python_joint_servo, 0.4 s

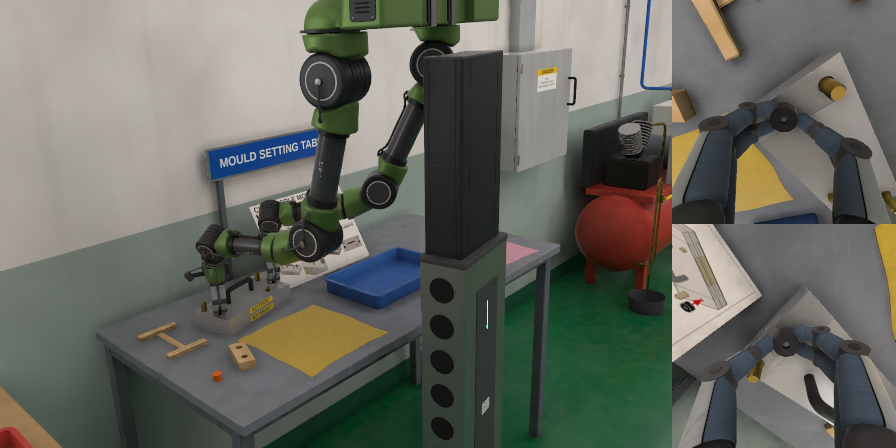R joints -26 18 65 -38 -66 -107, 577 -51 71, 0 0 -100, -81 59 0, 21, tips 0 -19 145, 12 19 146, -12 20 146. L joints 3 6 80 29 -57 131, 556 204 69, -1 0 -100, 81 -59 -1, 21, tips 0 21 145, 12 -18 146, -12 -16 146. Torso joints 830. Base. Camera -740 1349 833, 57 -76 -30, -81 -59 -5
right.servo_j([-0.450, 0.311, 1.131, -0.667, -1.159, -1.872])
right.gripper.move(0.021)
right.move_thumb(0.000, -0.019, 0.145)
right.move_index(0.012, 0.019, 0.146)
right.move_middle(-0.012, 0.020, 0.146)
left.servo_j([0.057, 0.109, 1.397, 0.504, -0.996, 2.288])
left.gripper.move(0.021)
left.move_thumb(0.000, 0.021, 0.145)
left.move_index(0.012, -0.018, 0.146)
left.move_middle(-0.012, -0.016, 0.146)
torso.move(0.830)
base.move(0.000, 0.000, 0.000)

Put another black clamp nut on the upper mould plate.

right.servo_j([-0.461, 0.518, 0.799, -0.654, -1.583, -1.153])
right.gripper.move(0.006)
right.move_thumb(0.000, -0.008, 0.141)
right.move_index(0.012, 0.011, 0.144)
right.move_middle(-0.012, 0.012, 0.143)
left.servo_j([0.114, 0.258, 1.195, 0.697, -1.471, 1.501])
left.gripper.move(0.007)
left.move_thumb(0.000, 0.010, 0.142)
left.move_index(0.012, -0.009, 0.143)
left.move_middle(-0.012, -0.007, 0.144)
